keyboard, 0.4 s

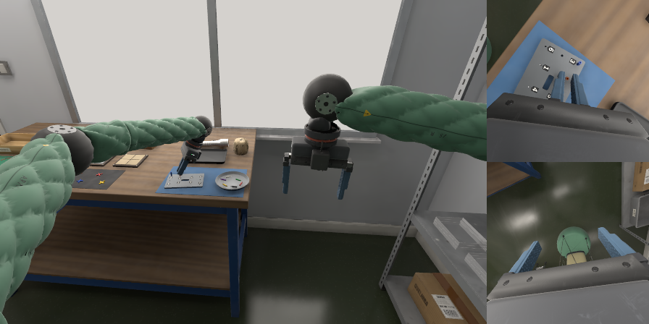R 157 322 462, 0 100 0, 98 0 -19, 110. L -264 518 885, -47 87 -17, -33 0 94, 13. Camera 552, 0 47 88, 100 0 0

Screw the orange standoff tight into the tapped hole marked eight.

R> s1 L> s1 q3 x13
